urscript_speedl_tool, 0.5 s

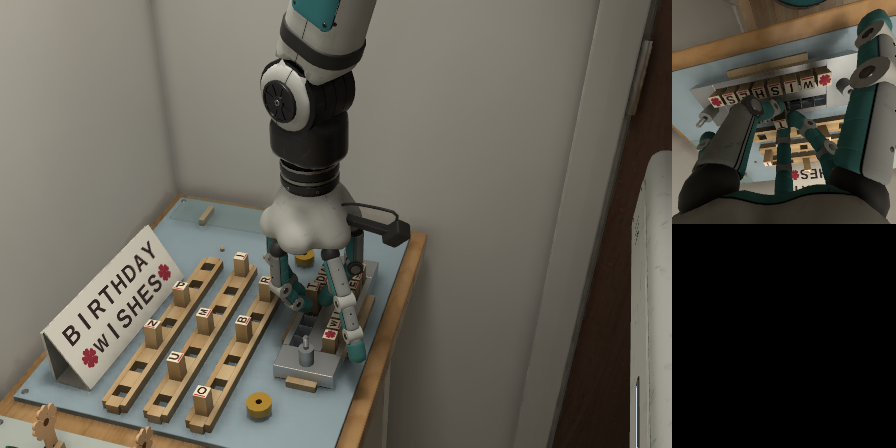R -26 552 661, 0 100 0, -99 0 -14, 10, tips 0 -13 147, 102 -33 138, 7 9 145, -9 12 146, -102 -33 138. Base. Camera 597, 0 57 82, 100 0 0

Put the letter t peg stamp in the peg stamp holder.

speedl(in_tool([0.002, -0.001, -0.021, 0.00, 0.00, 0.00]), a=5)
rq_move(255)
set_thumb([0.000, 0.000, 0.000])
set_index([0.000, 0.000, 0.000])
set_middle([0.000, 0.000, 0.000])
set_ring([0.000, 0.000, 0.000])
set_little([0.000, 0.000, 0.000])
set_base([0.000, 0.000, 0.000])
